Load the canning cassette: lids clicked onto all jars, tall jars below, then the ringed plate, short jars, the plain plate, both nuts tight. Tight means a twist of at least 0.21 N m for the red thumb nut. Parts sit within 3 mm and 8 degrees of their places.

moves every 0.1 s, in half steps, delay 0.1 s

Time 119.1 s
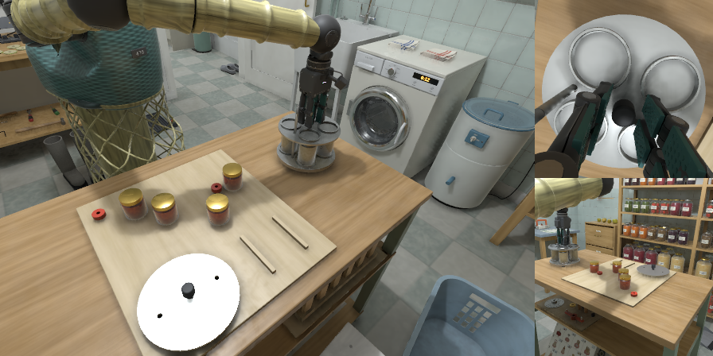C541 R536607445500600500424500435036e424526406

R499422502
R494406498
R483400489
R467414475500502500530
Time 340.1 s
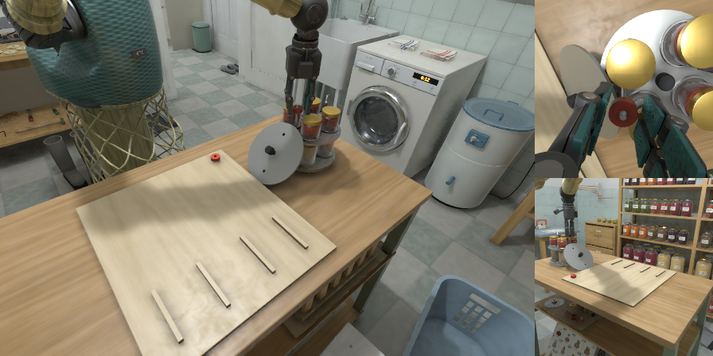C541 R525593435500600500599500487036e415488421

R500498500500594500500
R498500499500576500500
R500500500500550500500
R502500501500522500500
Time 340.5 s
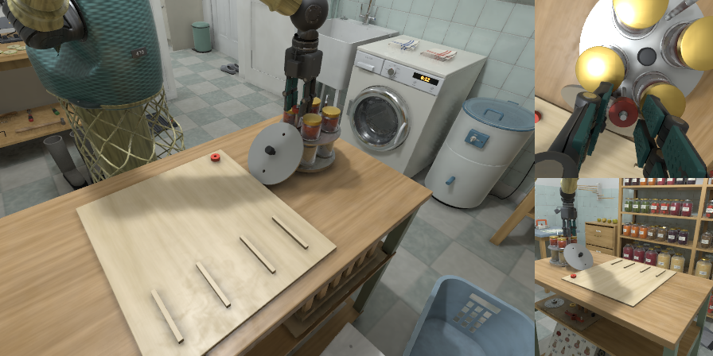C541 R525593435500600500571500430036e416483428

R500498500
hold
R499498502500498500484
R499500502
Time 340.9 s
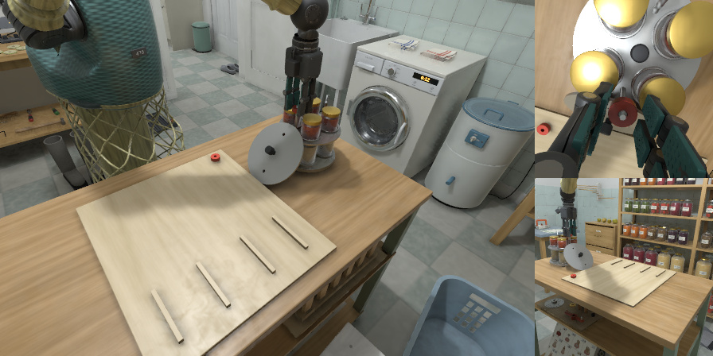C541 R525593435500600500568500426035e416483428

hold
hold
R500500500500476500500
R500500500500434500500
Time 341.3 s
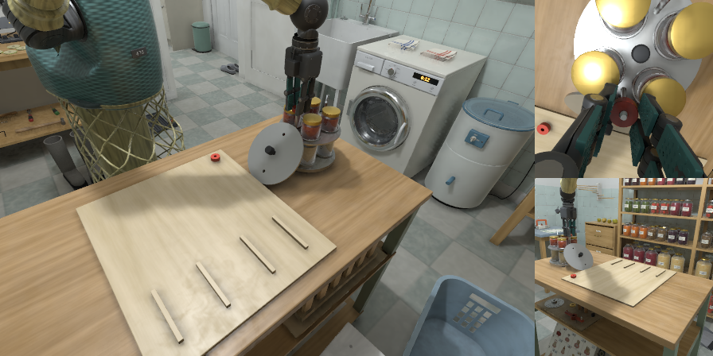C541 R525593436500600500570500428026e416484427

R500500500500404500500e492526460
R500500500500396500500
R500500500500394500500
R500500500501394498500
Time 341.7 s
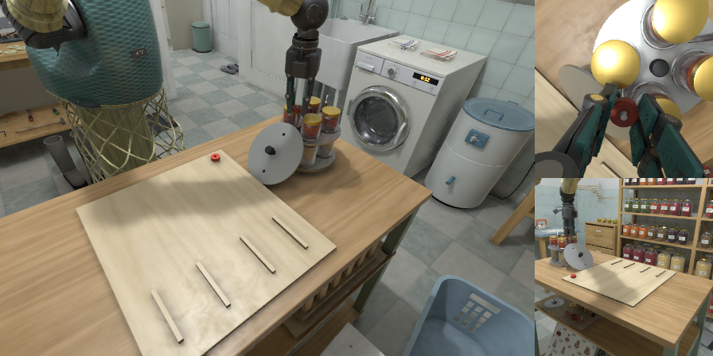C541 R525593436499600500599500490026e414490418

R500500500501394498500
R502500501500394500500
R502500501500394500500
R502498501501394498500
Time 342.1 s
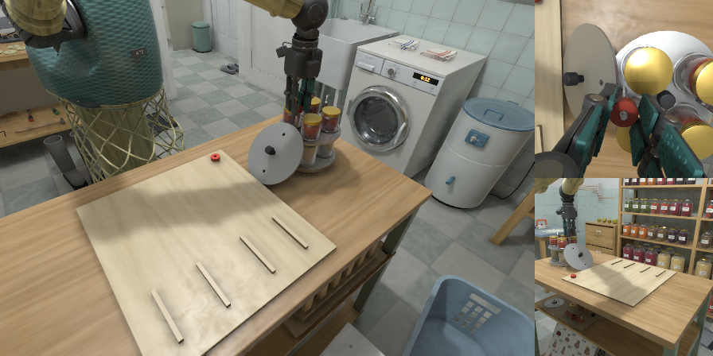C541 R525593435500600499576501565026e413498410

R500498500503396500500e496532473
R502498501500396500500
R502498501500394500500
R502498501501394498500
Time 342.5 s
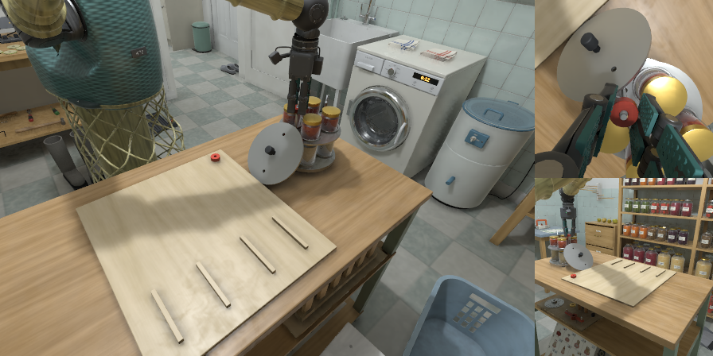C541 R525593435500600499507501600026e412505404

R502498501501394498500
R502498501500394500500
R502498501500394500500
R502498501500394500500
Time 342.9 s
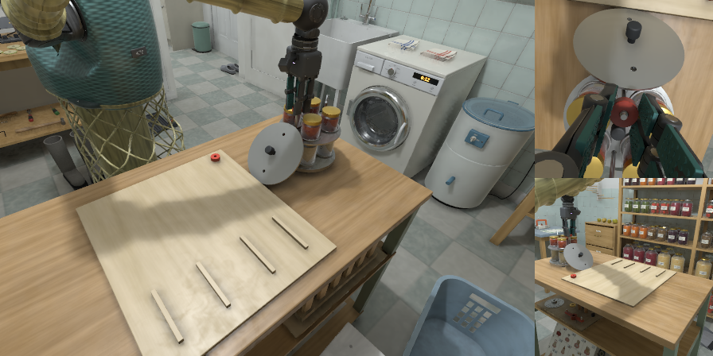C541 R524593435500600500433500575026e412512400

R502498501500394500500
R502498501500394500500
R502498501500396500500
R502498501500396500500
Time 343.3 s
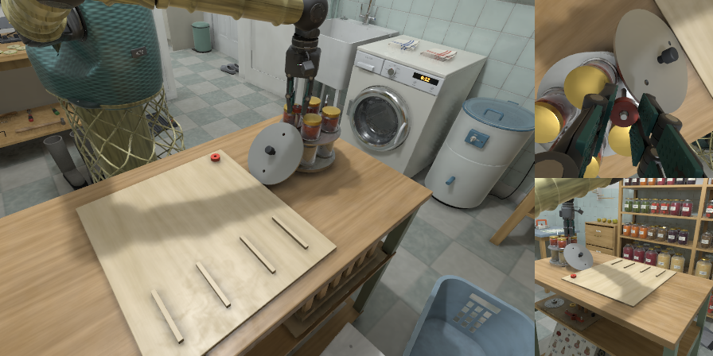C541 R524593435500600500400500504026e412518397

R502498501500394500500
R502498501500394500500
R502498501500394500500
R502498501500394500500
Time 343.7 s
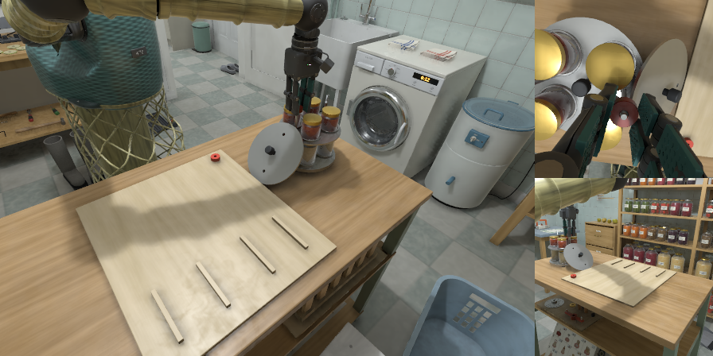C541 R524593435500600500427500432026e412524395

R502498501500404500500
R502498501500424500500
R502498501500450500500
R502498501500478500500
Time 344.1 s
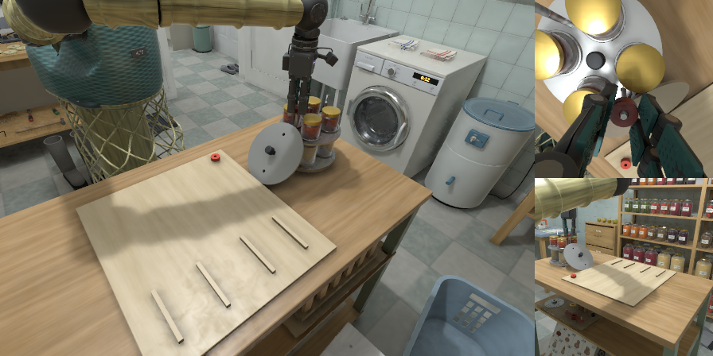C541 R524593435500600500483500402026e412527394

hold
hold
R502498501500502500510
hold
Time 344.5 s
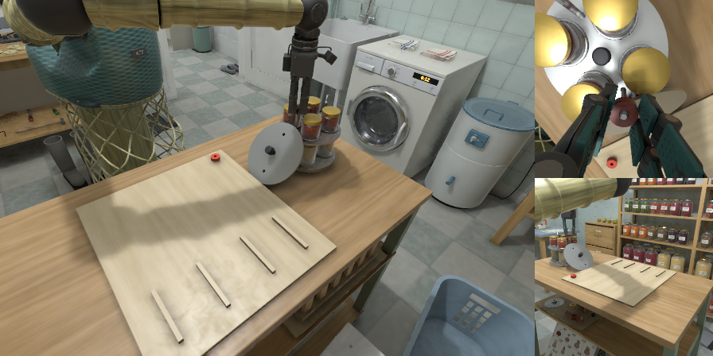C541 R524593435500600500488500401026e412527394

hold
hold
R499498502500506500500
R500498500500542500500
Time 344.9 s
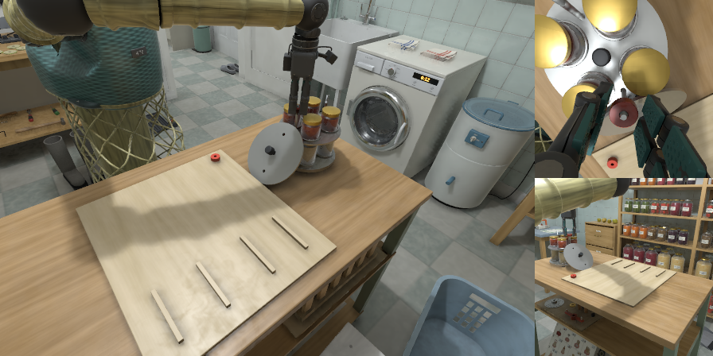C541 R525593435500600500486500401036e412527394

R500500500500580500500
R500500503500600500500
R500500503500604500500
R500500500500606500500
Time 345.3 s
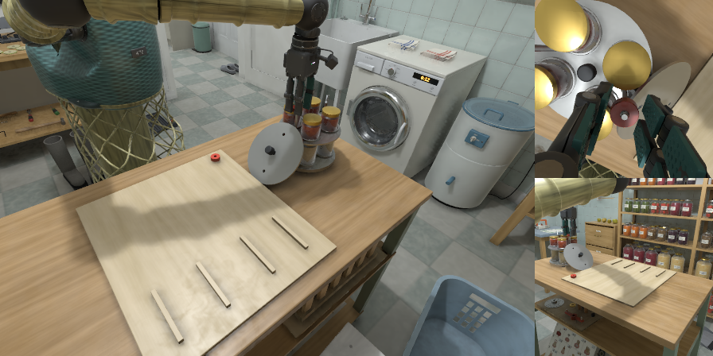C541 R525593435500600500426500432036e412523396

R500498500500606500500
R499500502500606500500
R500500503500606500500
R500498500500604500500
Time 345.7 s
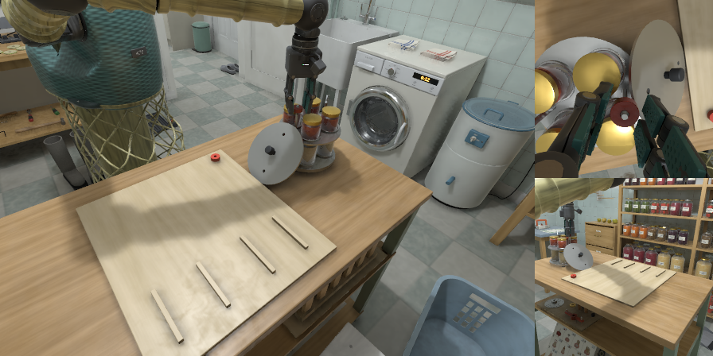C541 R525593436500600500400500506036e412518398

R500498500500604500500
R500498500501606498500
R500500500500606500500
R500500500500606500500
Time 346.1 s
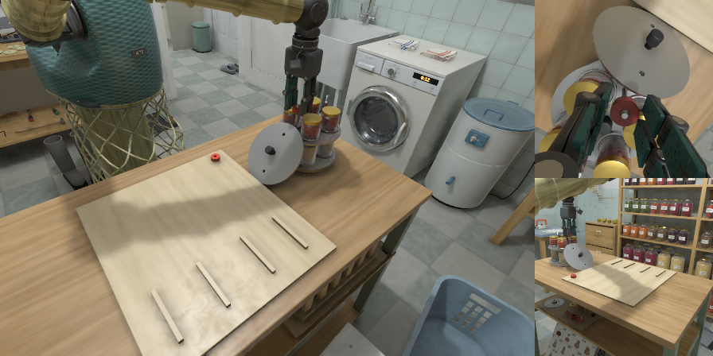C541 R525593435500600500434500575036e412512400

R499498502500606500500
R499500502500606500500e500464521
R500498500500606500500
R500498500500604500500
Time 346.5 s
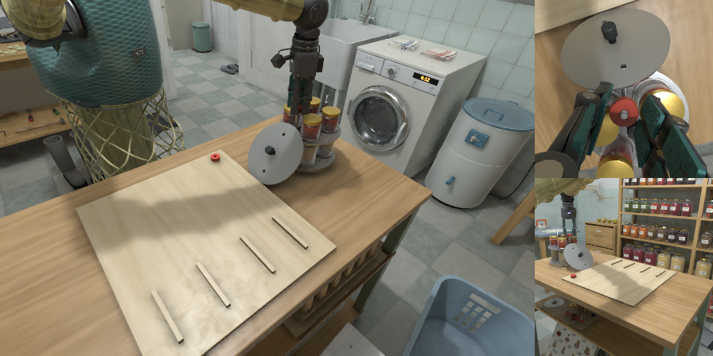C541 R525593435500600500509500600036e412505405

R500500500500604500500
R499500502500606500500
R500498500500606500500
R502498501500606500500
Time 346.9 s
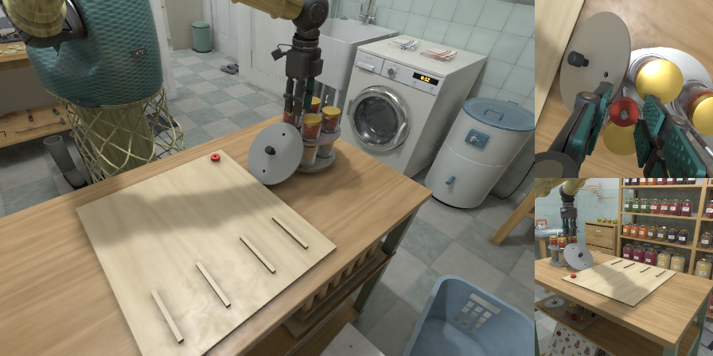C541 R525593435500600500577500563036e413498410

R500500500500606500500
R500500500500604500500e505460541
R499498502500604500500
R499498502500606500500
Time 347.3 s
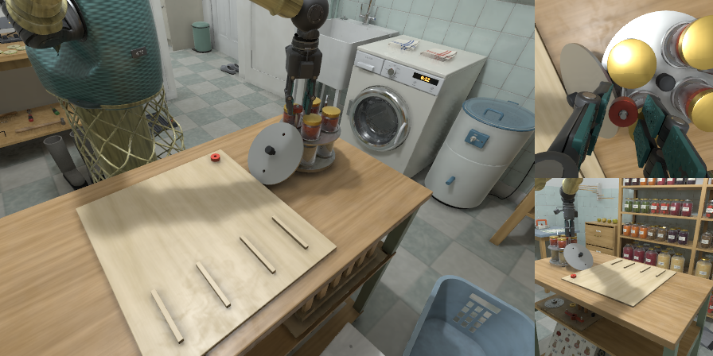C541 R525593435500600501599500489036e414490418

R500500500499604502500
R501500498499588502500
R500500500500566500500
R499498502500536500500
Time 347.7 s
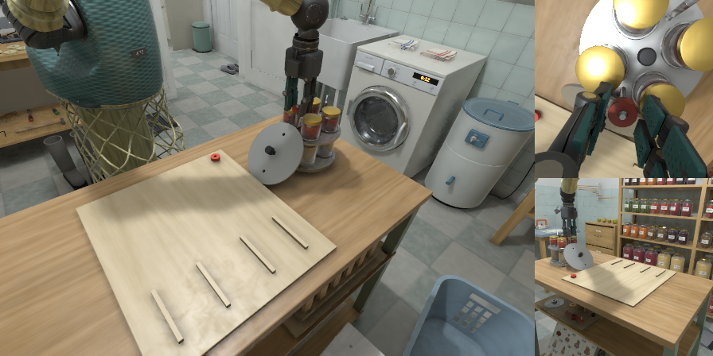C541 R525593435500600500572500431036e416484426

R499498502500512500500
R500500500
R500500500500500500484
hold
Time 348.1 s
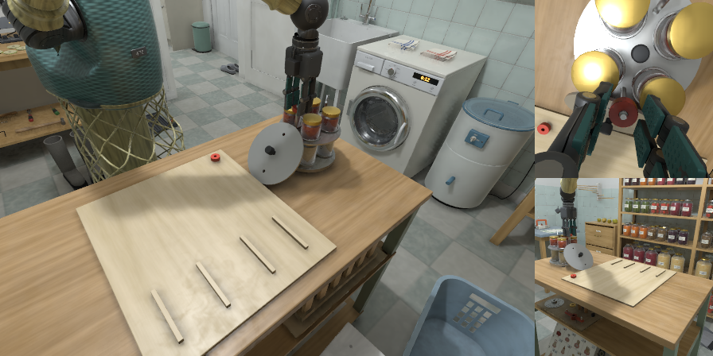C541 R525593435500600500568500426033e416484427

hold
hold
R500500500500494500500
R500500500498460499492
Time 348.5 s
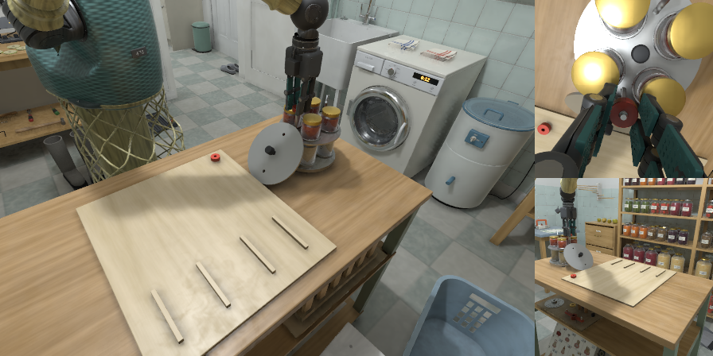C541 R525593436500600501569501428027e416484427

R500500500498420499500
R500498500500398500500
R500498500500394500500
R500498500501394498500e492532460
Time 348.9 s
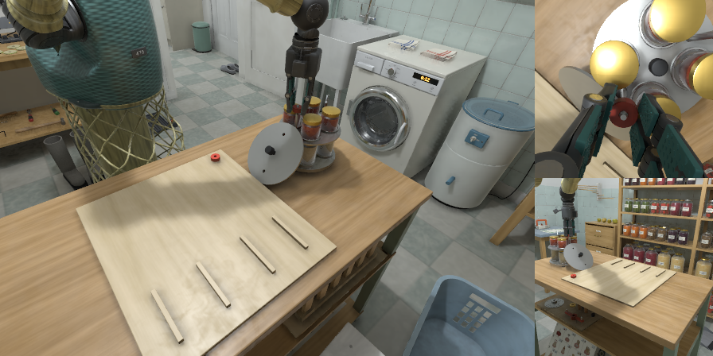C541 R525593436500600500599500488027e414490418

R500498500501394498500
R500498500500394500500
R500498500500394500500
R500498500501394498500
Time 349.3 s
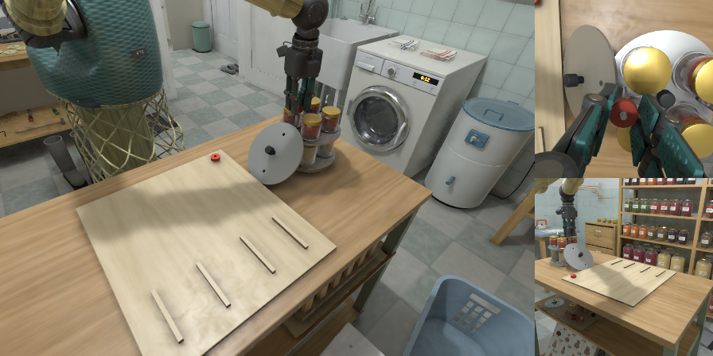C541 R524593436500600500578500563027e413498410

R503498500501396498500
R503498500500396500500
R503498500501394498500
R503498500501394498500
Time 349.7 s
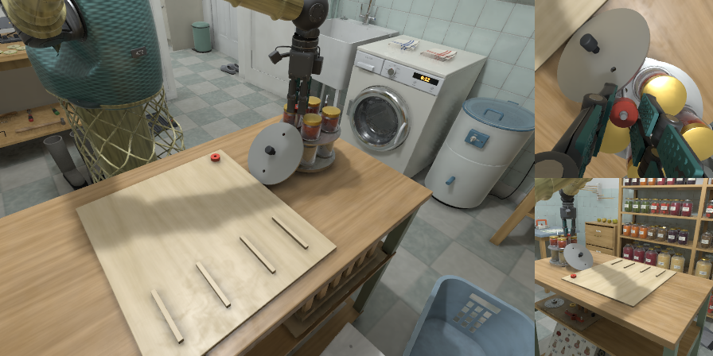C541 R524593435500600500509500600027e412506404

R503498500500394500500
R503498500501394498500
R502496501501394498500
R502496501500394500500
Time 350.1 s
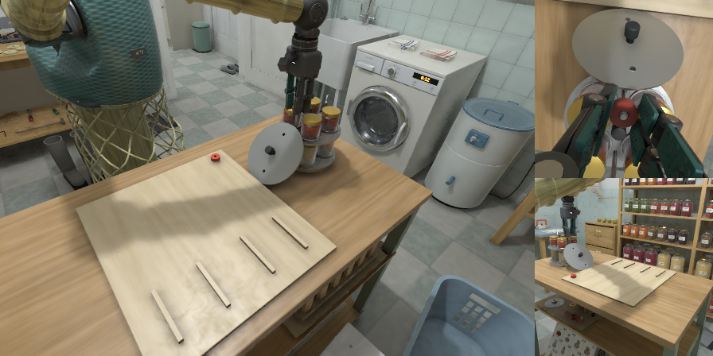C541 R524593435500600500435500576027e412512400

R502496501500394500500
R502496501500394500500
R502496501500394500500
R502496501500394500500
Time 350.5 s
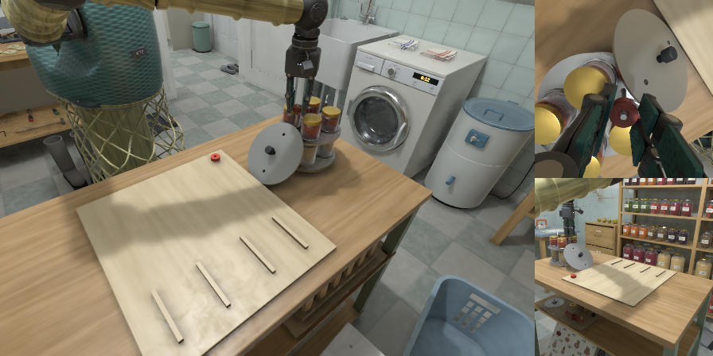C541 R524593435500600500400500506027e412518397

R502496501500394500500
R502496501500394500500
R502496501500394500500
R502496501500396500500
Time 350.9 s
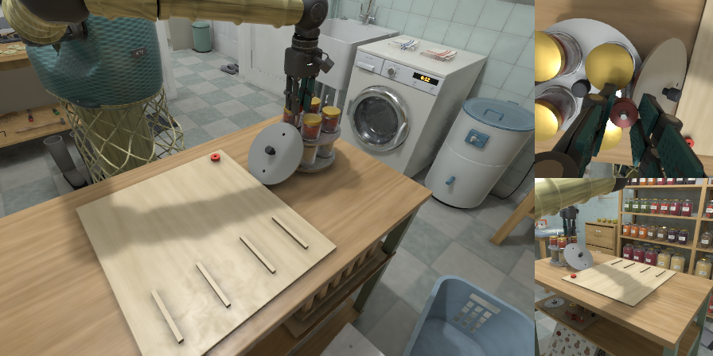C541 R524593435500600500426500433027e412524395

R502496501500398500500
R502496501500412500500
R502496501500432500500
R502496501500462500500
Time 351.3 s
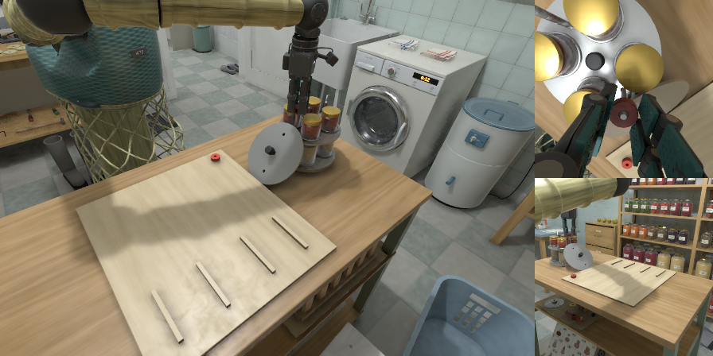C541 R525593435500600500482500402027e412527394

hold
R502496501500498500500
hold
hold
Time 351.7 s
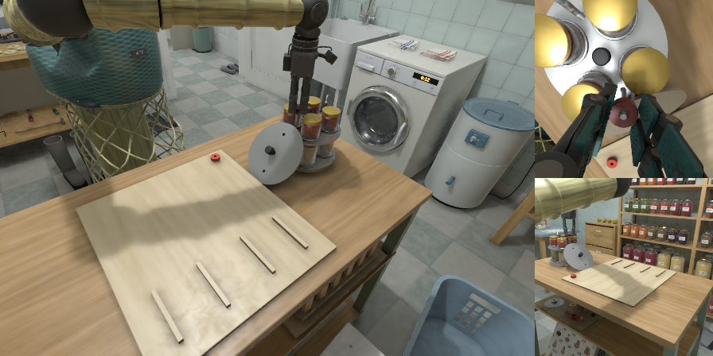C541 R525593435500600500488500401027e412528394

R500500500500500500500
hold
hold
hold
R500500500500500500500
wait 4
R500500500500502500510
R500500500500502500509
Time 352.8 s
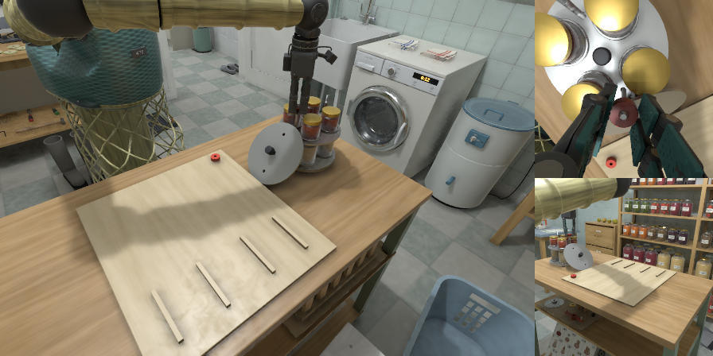C541 R525593435500600500489500401029e412528394

hold
R500500503500500500500
R500498503500522500500e498470509
R500498503500562500500e500454516
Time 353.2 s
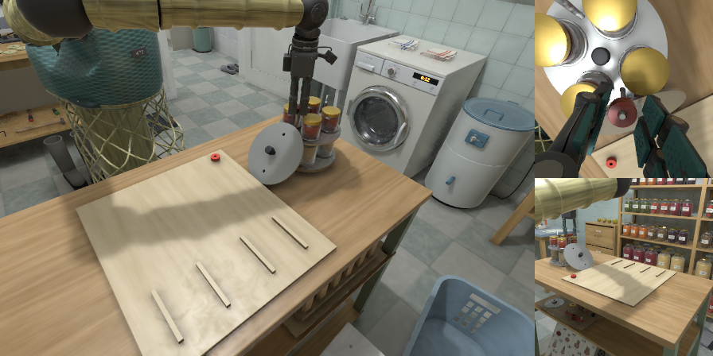C541 R525593435500600501482501402036e412525394

R500494503500590500500
R500498503500600500500
R500500500500604500500
R500500500500606500500
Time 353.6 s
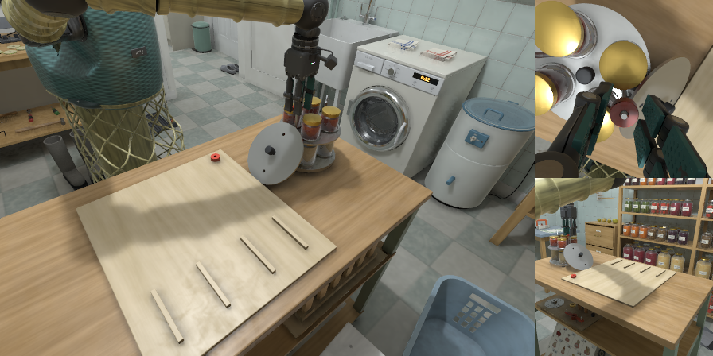C541 R525593435500600500421500438036e412519397

R499498502500606500500
R499498502500606500500
R500498500500606500500
R500500500502606501500e501468517
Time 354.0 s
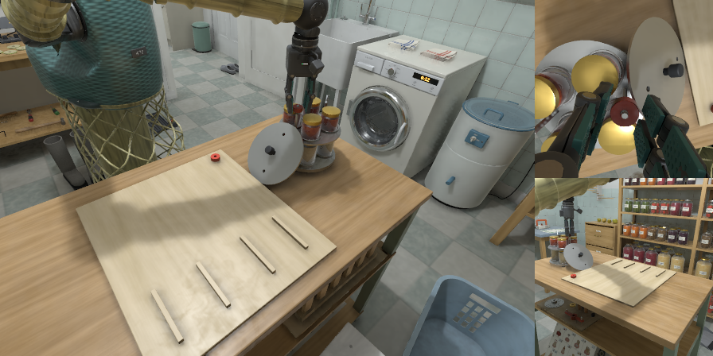C541 R525592435500600500401500514036e412513400

R500500500500606500500
R499498502500606500500
R500498503500604500500
R500498500500604500500
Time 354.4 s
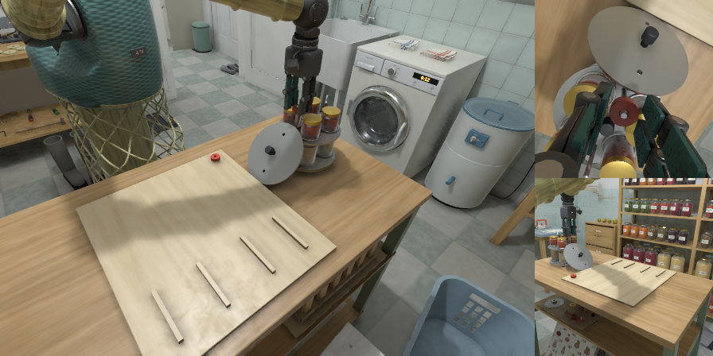C541 R525592436500600500441500581036e412506404

R500500500500604500500
R500500500500598500500
R500500500500594500500
R500498500500598500500e500478518
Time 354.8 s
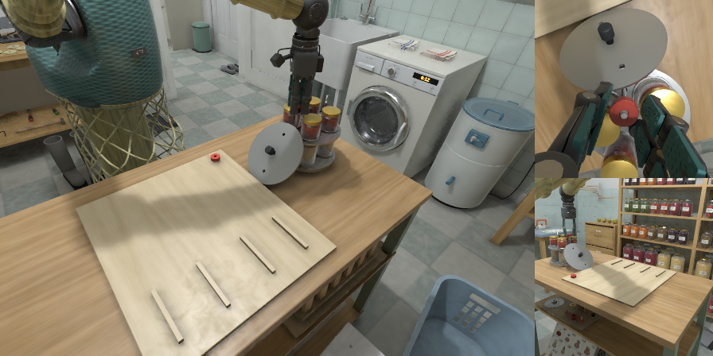C541 R525592435500600500512500599036e413500408

R499500502500602500500
R499498502500604500500
R500498500500606500500
R500498500500606500500
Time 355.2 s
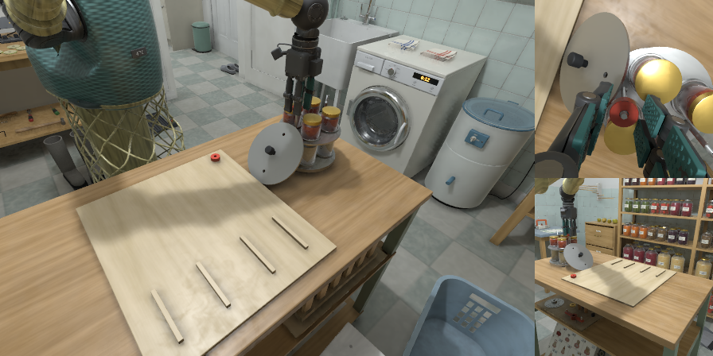C541 R525592435500600500579500562036e413494414

R500500500500606500500
R500500500499606502500e510460547
R500500503499604502500
R502498501500604500500
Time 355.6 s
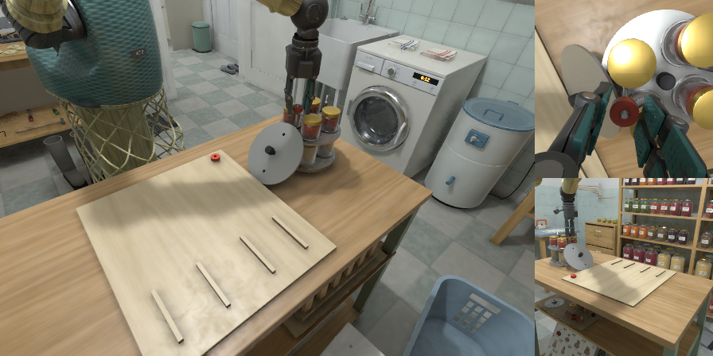C541 R525592435500600500599500487036e415486423

R500500500500602500500
R498498499500586500500e501490517
R500498500500564500500e497504495
R500500500500534500500
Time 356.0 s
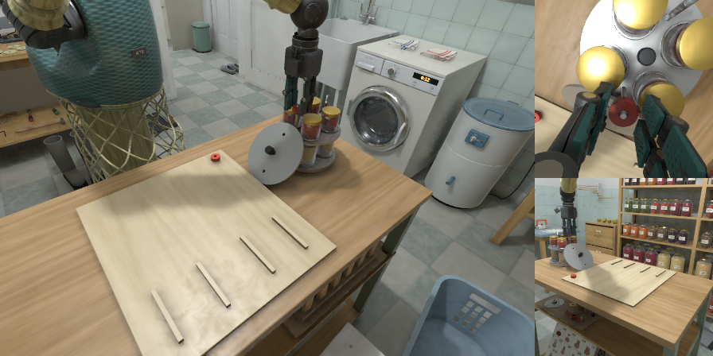C541 R525592436500600501572500430036e416483428

hold
R499498502500502500500
R499498502500500500484
hold
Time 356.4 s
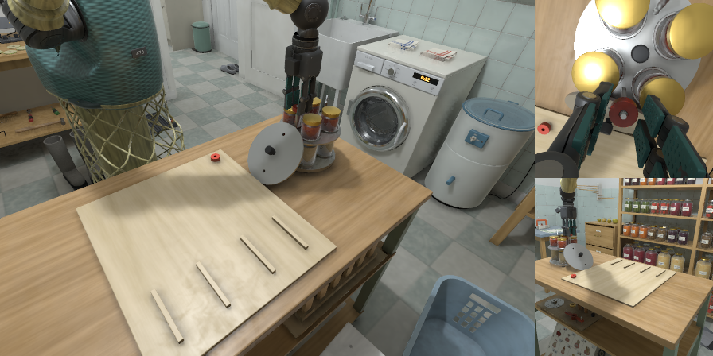C541 R525592435500600500568500426033e416483428

hold
hold
R500500500500492500500
R500500500500456500492
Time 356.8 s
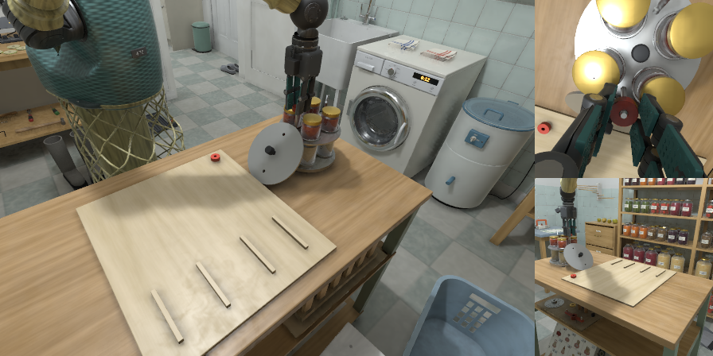C541 R525592435500600500570500428027e416483427

R500500500500416500500
R500500500500398500500
R500500500500394500500
R502500501500394500500
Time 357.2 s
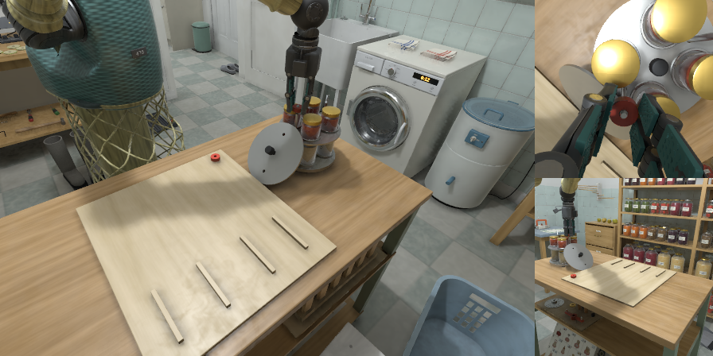C541 R525592435500600500600500490027e414490418

R502500501501394498500
R502500501501396498500
R500500500500396500500
R500500500500394500500
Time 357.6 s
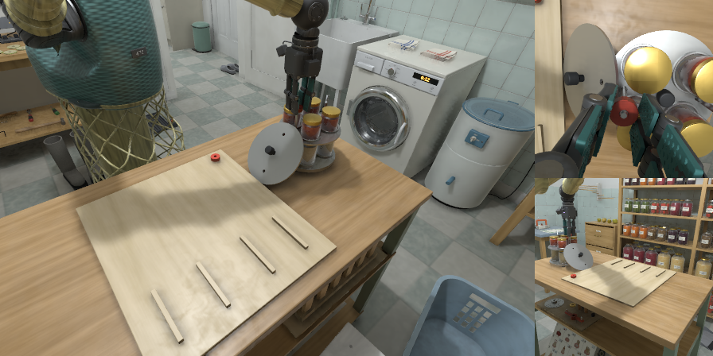C541 R525592435500600499577500564027e413498410

R500498500502394501500
R500498500500394500500e498530477
R500498500500394500500
R500498500500394500500
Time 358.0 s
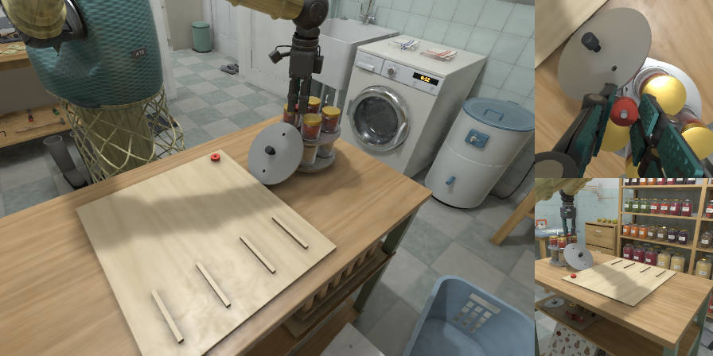C541 R525592435500600500507500600027e412505405

R500498500500394500500
R500498500500394500500
R500498500500396500500
R500498500500394500500
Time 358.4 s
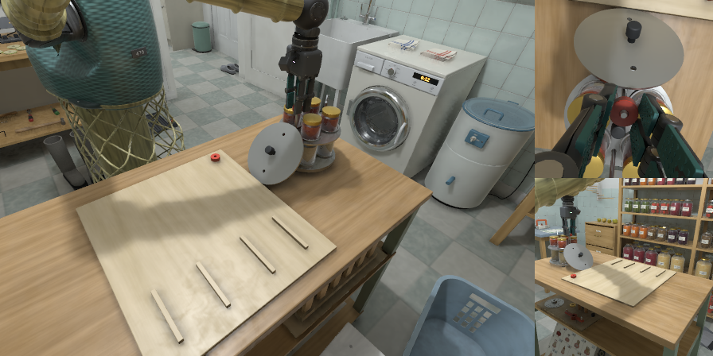C541 R525592435500600500434500575027e412512400

R500498500500394500500
R500498500500394500500
R500498500500394500500
R501498498500394500500
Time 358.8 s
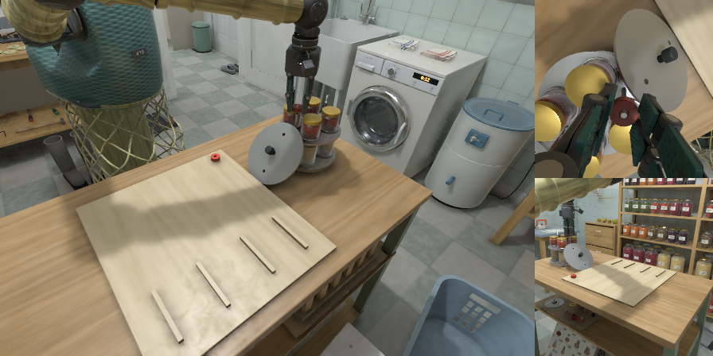C541 R524592435500600500400500504027e411518397

R503498500500396500500
R503498500500396500500
R503498500500394500500
R503498500500394500500
